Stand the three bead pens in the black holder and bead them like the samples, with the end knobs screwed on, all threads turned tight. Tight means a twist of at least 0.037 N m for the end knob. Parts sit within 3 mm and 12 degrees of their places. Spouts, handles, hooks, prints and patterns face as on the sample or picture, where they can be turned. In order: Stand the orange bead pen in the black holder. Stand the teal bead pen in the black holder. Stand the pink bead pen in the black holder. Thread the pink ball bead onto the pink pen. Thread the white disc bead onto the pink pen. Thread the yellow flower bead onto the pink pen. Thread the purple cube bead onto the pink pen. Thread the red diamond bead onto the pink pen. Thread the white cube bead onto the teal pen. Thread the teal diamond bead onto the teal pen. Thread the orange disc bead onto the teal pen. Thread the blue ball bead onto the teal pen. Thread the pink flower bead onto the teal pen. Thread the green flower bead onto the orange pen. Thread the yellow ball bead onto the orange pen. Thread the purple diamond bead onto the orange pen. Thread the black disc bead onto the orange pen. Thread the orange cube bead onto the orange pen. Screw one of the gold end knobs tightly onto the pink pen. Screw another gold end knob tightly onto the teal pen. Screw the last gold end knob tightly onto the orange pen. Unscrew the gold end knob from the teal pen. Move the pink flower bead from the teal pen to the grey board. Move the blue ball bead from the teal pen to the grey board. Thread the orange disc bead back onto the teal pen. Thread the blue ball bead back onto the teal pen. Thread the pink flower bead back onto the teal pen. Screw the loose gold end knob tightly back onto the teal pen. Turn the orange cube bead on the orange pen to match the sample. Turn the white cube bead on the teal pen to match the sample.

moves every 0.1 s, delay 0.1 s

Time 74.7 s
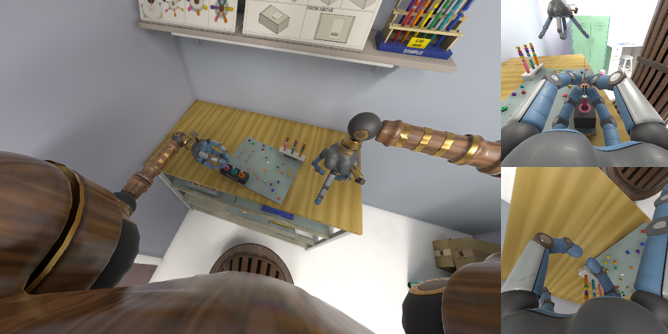C556 R581655340500600500415500553017t500481663i644500659m500518663r356500660e664568279 L469663365588502453468429437019t500520679i520500679m500481679r481500678e381643298

R468499506500523499500t500499500 L481494514502496511500
R460499508500529499500e480509537 L477496520502493517500
R456500508500532500500 L477496523502492521500e472470507
R455499507500532500500 L479496524503491524500e472465509
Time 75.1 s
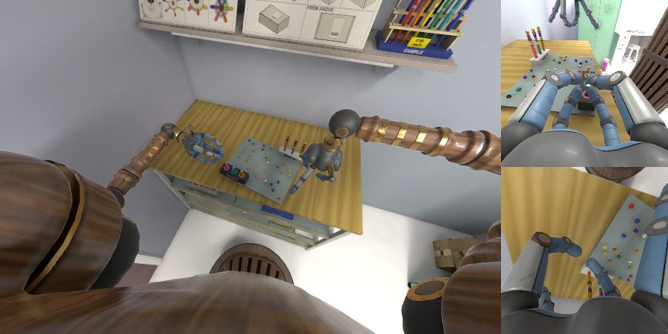C556 R565655343500600499444501583020t500480663i644500659m500520663r356500660e656572294 L460662374589524462491426433019t500520679i520500679m500481679r481500679e372633300

R455499507501532500500 L480496525503490525500e475464509
R456499508501532500500 L480496525503490525500e479464511
R455500508501531501500 L481496525503490524500e482463514
R454501508500531501500 L481497526503490524500e484461517
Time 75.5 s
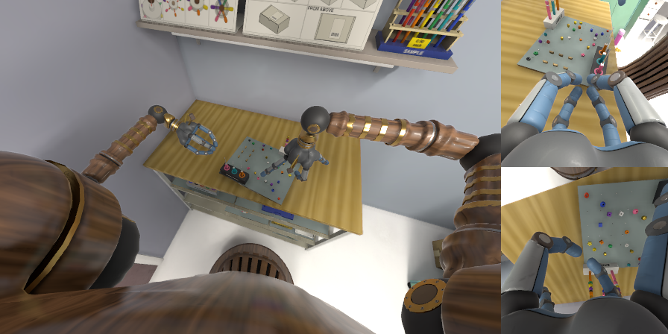C556 R545655347501600500491500600020t500480663i644500659m500520663r356500660e641578310 L450662386578558476529433432019t500520679i520500679m500481679r481500679e362617304

R454504508500531501500 L481497526503491525500
R455511508501529500500 L480496526504491525500
R457523508501526500500 L481497526504491524500
R460535506501522501500e463528516 L481497527503490524500
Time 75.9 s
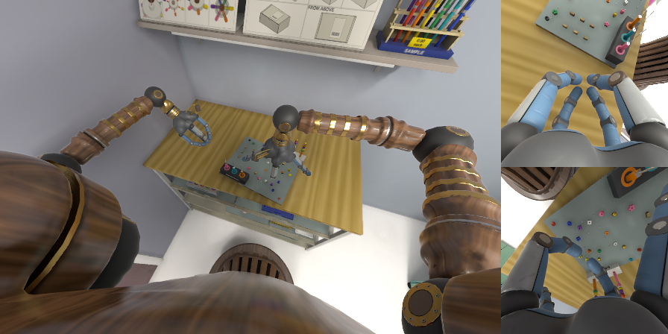C556 R524660351501600499535501593020t500480663i644500659m500520663r356500660e623587322 L440663399553584488560452436019t500520679i520500679m500481679r481500679e358599313

R467543505501516501500e468528510 L482497527503490525500
R475546504501510501500e474528505 L482497527503491525500
R485540502e483523501 L482497527503491524500
R494529501 L483497525504492522500
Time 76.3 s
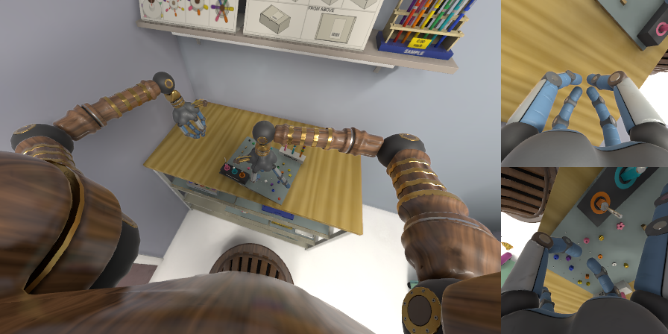C557 R512680353501600499551501586020t500480663i644500659m500520663r356500660e611599325 L430663412520598496582481445019t500520679i520500679m500481679r481500679e362582325

R499514499 L486497520503493518500
L490498513502495513500e516483520
R501499499 L496499506501498507500e510492511
Le506499506
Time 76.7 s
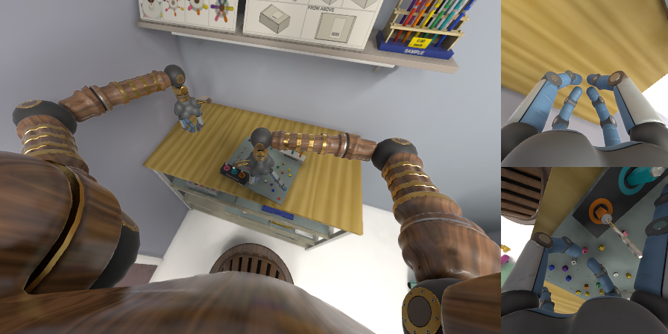C557 R511683353500600499551500586020t500480663i644500659m500520663r356500660e611601325 L425662419501600500587499451019t500520679i520500679m500481679r481500679e367575333

L500499498
hold
hold
hold
L502499499
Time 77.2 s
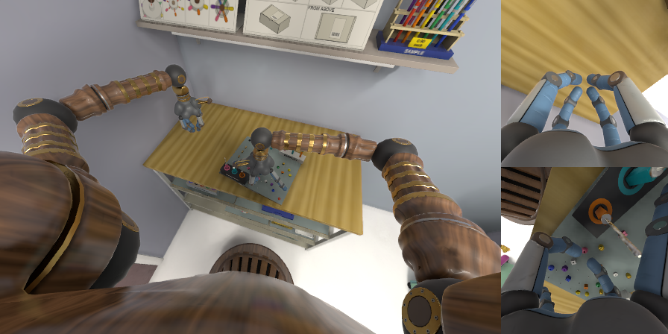C556 R511683353500600500551500586020t500480663i644500659m500520663r356500660e611601325 L425662419500600500587500451019t500520679i520500679m500481679r481500679e367574333

hold
hold
hold
R501506499
R501512499501500500500
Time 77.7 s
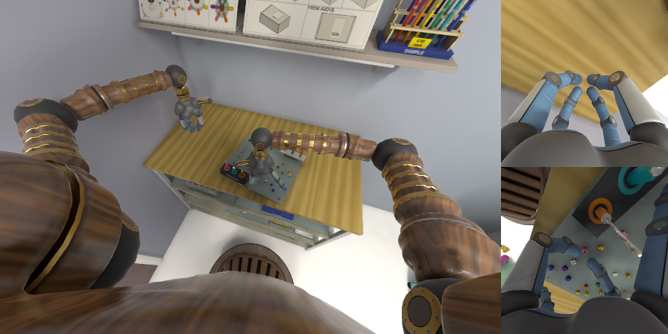C556 R511684353500600500551500586020t500480663i644500659m500520663r356500660e611601324 L425662419500600500587500451019t500520679i520500679m500481679r481500679e367574333

R501512499
R501509499t500502500i502500498m500497500r498500498
R500505499t500505500m500495500
hold
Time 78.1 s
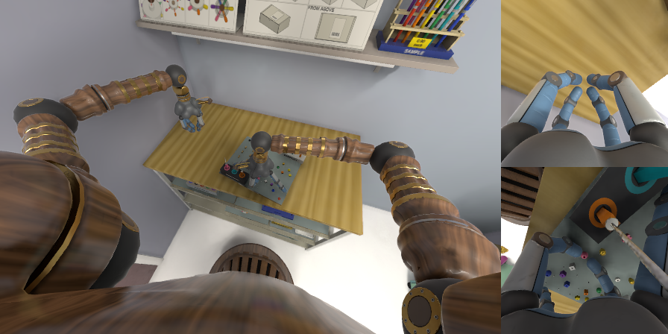C557 R511689353500600500551500586018t500481663i644500660m500519663r356500660e610604323 L425662419500600500587500451019t500520679i520500679m500481679r481500679e367574333

Rt500505500m500495500
Rt500501499i502500498m500498498
R501500499t500501499i499500500m500497498r501500500
Rt500502499i498500502m500496498r502500502
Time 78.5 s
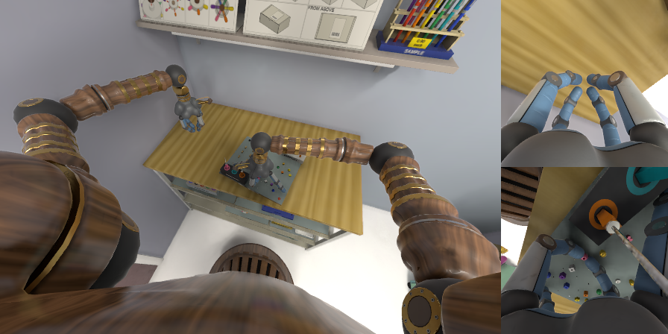C556 R511689353500600500551500586010t500485663i643500660m500515663r357500660e610604323 L425662419500600500587500451019t500520679i520500679m500481679r481500679e367574333

Ri497500502r503500502
Rm500497499r501500501
Rt500501499m500499499r499500499
Rt500500499m500500499r498500498
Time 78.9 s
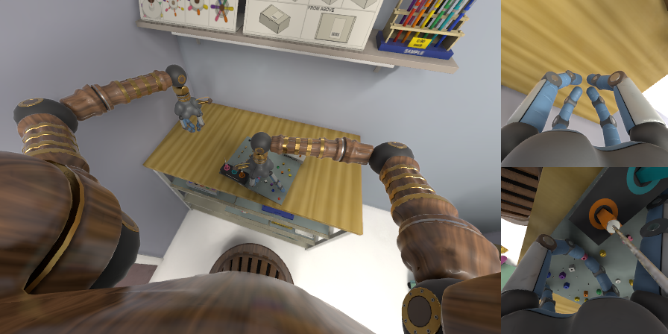C556 R511689353500600500550500586009t500486663i636500666m500514663r362501664e610604324 L425662419500600500587500451019t500520679i520500679m500481679r481500679e367574333

Rt500499499i503500498m500501499
Rt500498500m500502500
Rt500497500m500502500
Ri503500498m500502500
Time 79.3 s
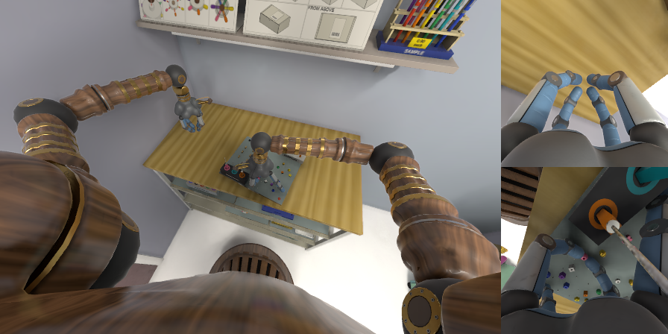C556 R511689353500600500550500586012t500484662i637500665m500516663r363501665e610604324 L425662419500600500587500451019t500520679i520500679m500481679r481500679e367574333

Rr496499497
Rr495499496
hold
R501500499r496499497
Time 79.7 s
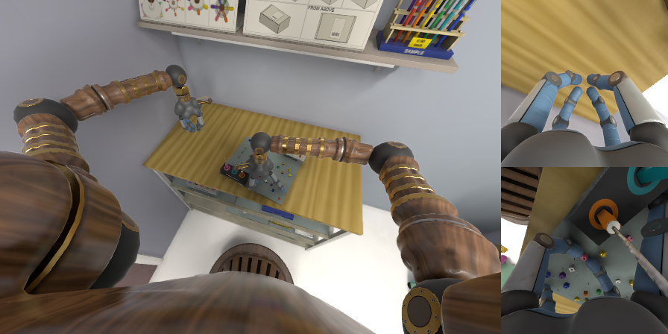C557 R511689353500600500550500586016t500482662i638500665m500517663r361501663e610604324 L425662419500600500587500451019t500520679i520500679m500481679r481500679e367574333

hold
hold
Rt500504500i508500493m500495500r495500495
Rr496500496
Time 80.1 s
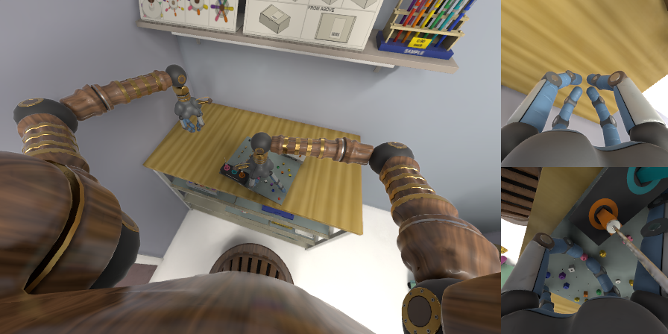C556 R511689353500600500551500586016t500482662i638500665m500517663r358500661e610604323 L425662419500600500587500451019t500520679i520500679m500481679r481500679e367574333

Rt500504500
Rt500501499i504500497m500498498r500500501
Ri499500500m500498497r506500505
Ri497500502r507500506
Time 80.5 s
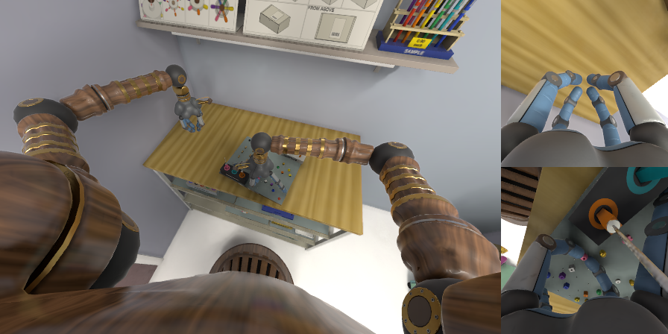C556 R511689353500600500551500586010t500485663i644500660m500515663r354500657e610604323 L425662419500600500587500451019t500520679i520500679m500481679r481500679e367574333

Rt500503499i495500504m500496498
Ri493500506m500497499
hold
R501492498500501500500i494500504r499499499
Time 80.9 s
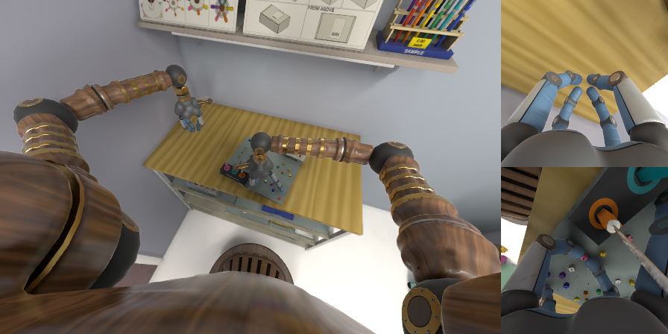C556 R511689353501600500550500586009t500485663i638500664m500514663r363501665e610604324 L425662419500600500587500451019t500520679i520500679m500481679r481500679e367574333

R501478498i498500501e502489504
R500461499501502500500e503480507
R499445500500504500500i498500501e503476508
R492439501500505500500e495473512
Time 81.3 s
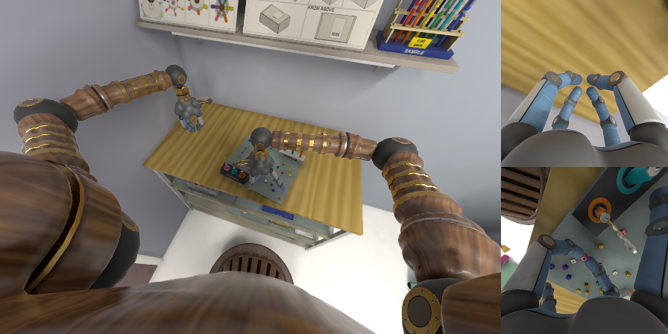C557 R511676353501600501553499585009t500486663i635500666m500514663r366500668e611596326 L425662419500600500587499451019t500520679i520500679m500481679r481500679e367574333

R480442504500506500500e481473518
R464453509500506500500e465478522
R450467512499507500500e451484523
R443481514499507500500e442490521
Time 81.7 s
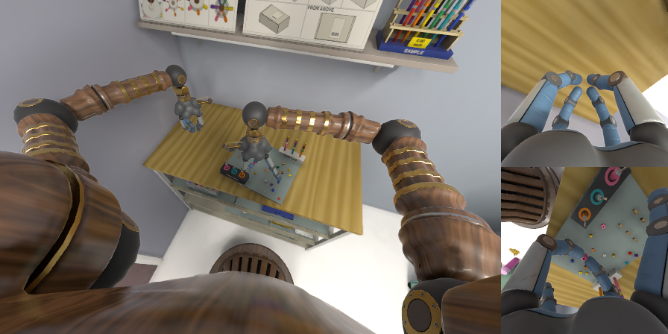C556 R499654357500600500560499580009t500486663i632500668m500514663r366500668e597586335 L425662419500600500587500451019t500520679i520500679m500481679r481500679e367574333

R441493515500506500500e439494517
R448498512501505500500e447497511
R461499509501503501500e460499506
R478500505 L502498498
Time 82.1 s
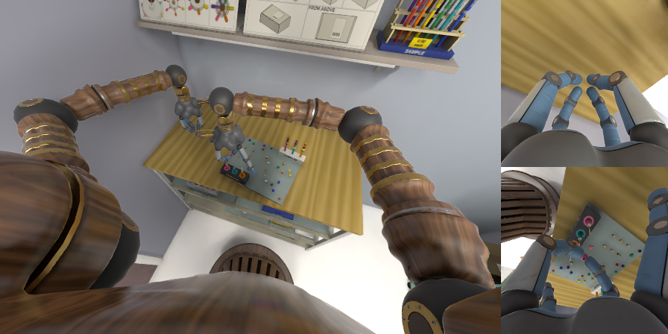C557 R475650362501600499567500574009t500486663i632500668m500514663r366500668e575584340 L425663419500600500587499451019t500520679i520500679m500481679r481500679e368574333

R493500501502501501500
R500500500
hold
hold
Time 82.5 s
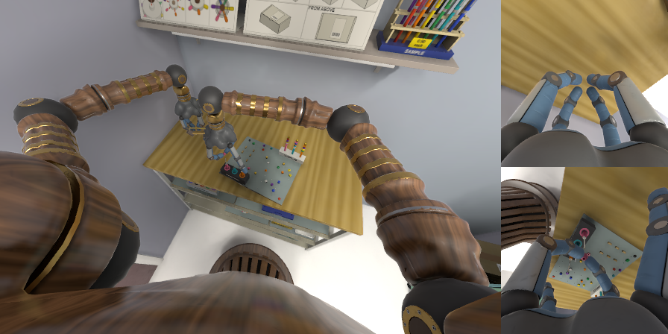C557 R471651364501600500568499573009t500486663i632500668m500514663r366500668e572584340 L425662419500600500587500451019t500520679i520500679m500481679r481500679e367574333

hold
R501506499
R501512498
R501511498
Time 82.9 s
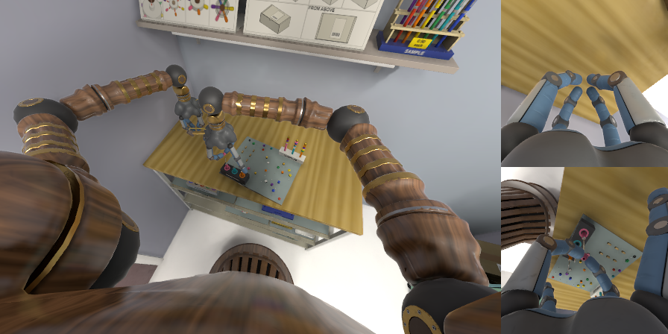C557 R471653364500600500568499573009t500486663i632500668m500514663r366500668e573586340 L425662419500600500587499451019t500520679i520500679m500481679r481500679e367574333

R501508499
R501506499
R501507499
R501514499
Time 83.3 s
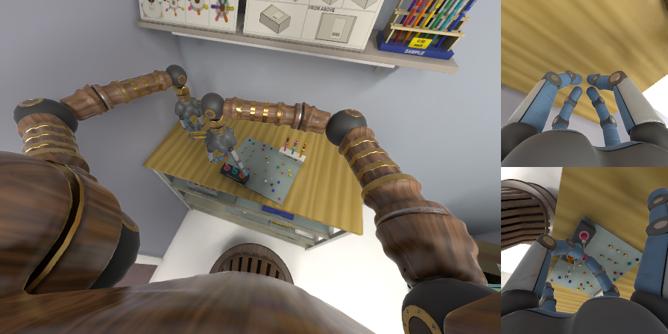C557 R471657364500600501568499573009t500486663i632500668m500514663r366500668e572588339 L425662419500600500587500451019t500520679i520500679m500481679r481500679e367574333

R501522498499500500500e497509498
R501525498
R501522499m500498499r497500498
R501514499t500501500m500499500r499500499
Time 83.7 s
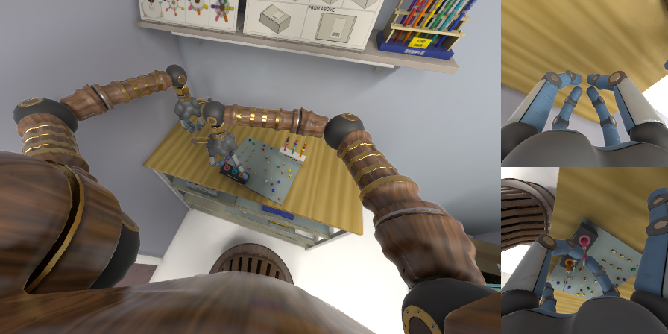C557 R471666364501600499568500573009t500486663i632500668m500515663r366500668e572593338 L425662419500600500587500451019t500520679i520500679m500481679r481500679e367574333

R501506498t500499500m500501500r499500500
Rt500498500
Rt500497499m500502499r501500501
Rt500497500m500503500r501500501
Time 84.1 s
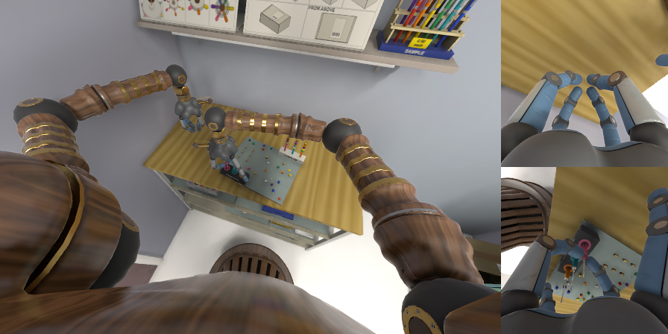C557 R471669363501600499568500573012t500484663i632500668m500516663r365500667e572594338 L425662419500600500587500451019t500520679i520500679m500481679r481500679e367574333

Rt500496500m500504500
Ri507500495r494500495
Ri510500493r493500494
R501496499t500501500i511500492r490500492
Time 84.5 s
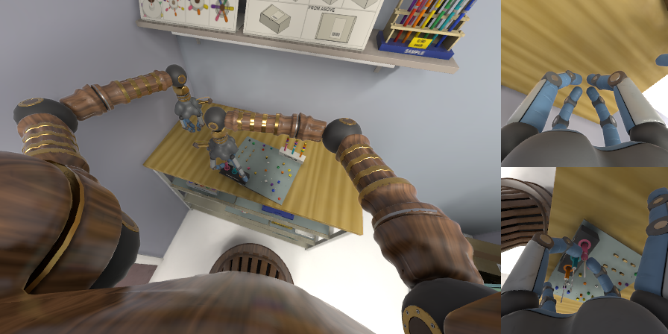C557 R471669363500600500568500573020t500480663i635500666m500519663r366500667e572594338 L425662419500600500587500451019t500520679i520500679m500481679r481500679e367574333

R501484499t500501500i508500494
R501470499i505500496r491500493e500485504
R502458499500501501500e501478506
R506453500500502500500i501500499r496500496e504477505
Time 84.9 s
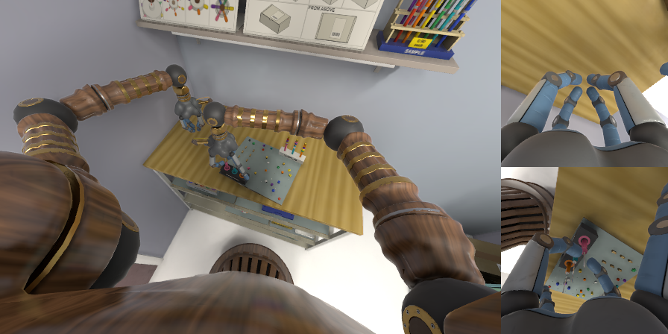C557 R471660363500600500568500573019t500481663i645500658m500520663r358500661e573588339 L425662419500600500587499451019t500520679i520500679m500481679r481500679e367574333

R518466503500502500500e513485502
R531484507500502500500r496500496e525494498
R547497511500503500500r495500496e537500494
R558504514500503500500i502500498e547504489
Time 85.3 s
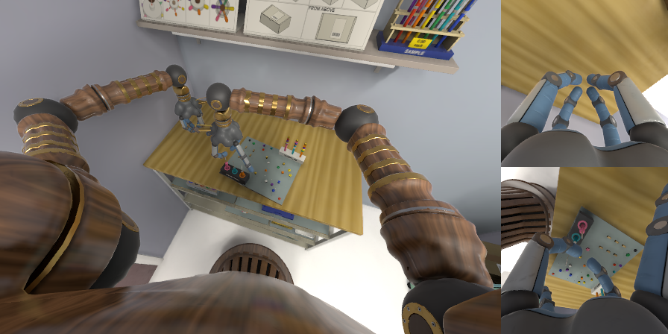C557 R481648366500600500571500571019t500481663i644500659m500520663r358500661e586583339 L426662419501600500587499451019t500520679i520500679m500481679r481500679e368574333

R560515514500503500500e545510486
R556526514r499500499e540514484
R550535513500502500500i503500497e534518483
R546541511500502499500e528519483
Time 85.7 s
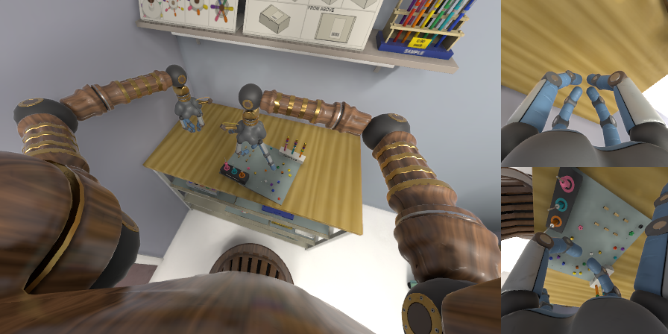C557 R506657374499600501573500568019t500481663i644500660m500520663r353500657e605589331 L425662419500600500587500451019t500520679i520500679m500481679r481500679e367574333

R541546509500502499500e522521483
R535546509e516523484
R524539505e508519489
R513529502e502513494
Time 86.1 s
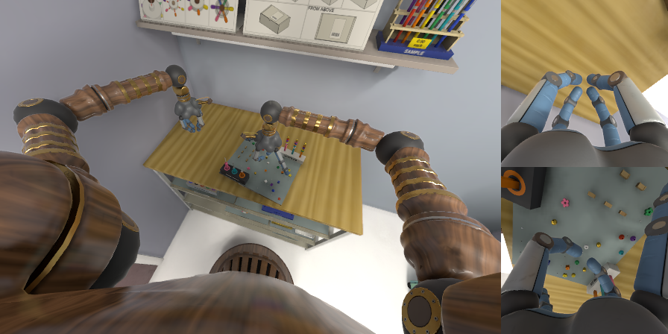C557 R523677378500600500575500566019t500481663i644500660m500520663r354500657e613598324 L425663419500600500587500451019t500520679i520500679m500481679r481500679e367574333

R504515500501501500500
R501504499
hold
hold
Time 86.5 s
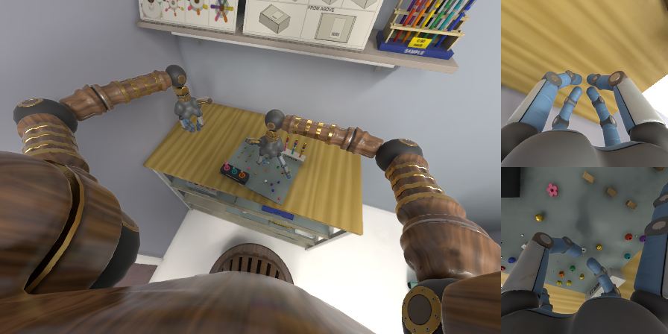C557 R525683379500600501575500566019t500481663i644500660m500520663r354500657e614600323 L425662419500600500587499451019t500520679i520500679m500481679r481500679e367574333

R501505498
R501511497499500500500
R501511497
R500508499t500503500i502500498m500497500
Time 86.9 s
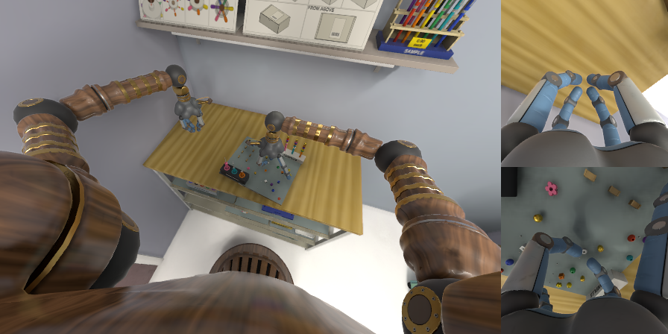C557 R525687378500600500575500566019t500481663i644500660m500520663r354500657e613603323 L425662419500600500587500451019t500520679i520500679m500481679r481500679e367574333

R501504499t500505500m500495500
R501501499t500505500m500495500
R501500499t500505500i503500497m500494500
Rt500505500m500494500
